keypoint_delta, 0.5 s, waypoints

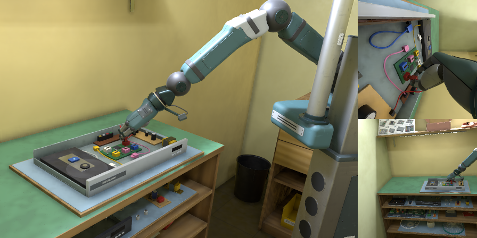R -126 436 1022, -47 78 41, -56 9 -82, 3, tips 14 34 124, 16 61 126, 7 44 67. Base. Camera 490, 3 33 94, 99 -10 0

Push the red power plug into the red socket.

R514507502480494490485490498t502508498i501492497m500500498 B500500500
